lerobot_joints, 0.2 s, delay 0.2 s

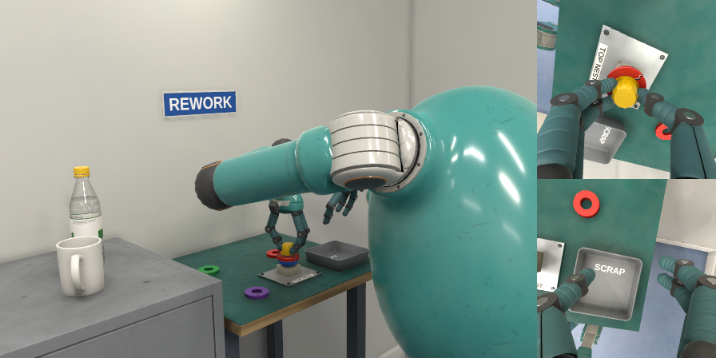R joints 54 56 -35 126 -128 98 -40, 470 -200 923, 43 3 -90, 23 -97 8, 76, tips 0 -47 145, 12 46 147, -12 46 147. L joints 83 28 -62 90 -106 97 94, 458 -2 880, -1 -1 -100, 94 33 -1, 20, tips 0 19 145, 12 -19 147, -12 -18 147. Torso joints 464. Base. Camera -424 854 1264, 73 -66 -17, -67 -74 -3
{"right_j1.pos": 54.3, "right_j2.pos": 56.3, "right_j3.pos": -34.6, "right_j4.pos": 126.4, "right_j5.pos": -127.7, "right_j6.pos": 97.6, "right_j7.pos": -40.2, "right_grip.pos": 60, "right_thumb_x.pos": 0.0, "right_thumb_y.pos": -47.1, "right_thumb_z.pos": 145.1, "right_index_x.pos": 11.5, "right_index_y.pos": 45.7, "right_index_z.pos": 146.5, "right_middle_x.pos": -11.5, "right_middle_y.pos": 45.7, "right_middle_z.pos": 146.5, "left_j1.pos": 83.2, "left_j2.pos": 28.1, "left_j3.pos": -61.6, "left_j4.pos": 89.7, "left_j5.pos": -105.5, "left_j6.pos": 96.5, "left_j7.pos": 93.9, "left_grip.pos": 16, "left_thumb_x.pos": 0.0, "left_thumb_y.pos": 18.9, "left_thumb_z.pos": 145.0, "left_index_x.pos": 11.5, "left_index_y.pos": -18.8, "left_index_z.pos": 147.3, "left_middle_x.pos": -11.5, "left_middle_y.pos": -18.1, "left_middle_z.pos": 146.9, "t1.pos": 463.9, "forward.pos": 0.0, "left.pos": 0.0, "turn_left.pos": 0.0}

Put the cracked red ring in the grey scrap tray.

{"right_j1.pos": 54.2, "right_j2.pos": 56.3, "right_j3.pos": -34.6, "right_j4.pos": 126.4, "right_j5.pos": -127.8, "right_j6.pos": 97.6, "right_j7.pos": -40.2, "right_grip.pos": 60, "right_thumb_x.pos": 0.0, "right_thumb_y.pos": -47.8, "right_thumb_z.pos": 145.8, "right_index_x.pos": 11.5, "right_index_y.pos": 46.1, "right_index_z.pos": 146.5, "right_middle_x.pos": -11.5, "right_middle_y.pos": 46.1, "right_middle_z.pos": 146.5, "left_j1.pos": 80.1, "left_j2.pos": 26.5, "left_j3.pos": -56.7, "left_j4.pos": 90.3, "left_j5.pos": -109.5, "left_j6.pos": 100.4, "left_j7.pos": 144.5, "left_grip.pos": 3, "left_thumb_x.pos": 0.0, "left_thumb_y.pos": 2.3, "left_thumb_z.pos": 138.9, "left_index_x.pos": 11.5, "left_index_y.pos": -3.3, "left_index_z.pos": 141.3, "left_middle_x.pos": -11.5, "left_middle_y.pos": -4.2, "left_middle_z.pos": 141.1, "t1.pos": 464.0, "forward.pos": -0.1, "left.pos": 0.2, "turn_left.pos": 0.0}
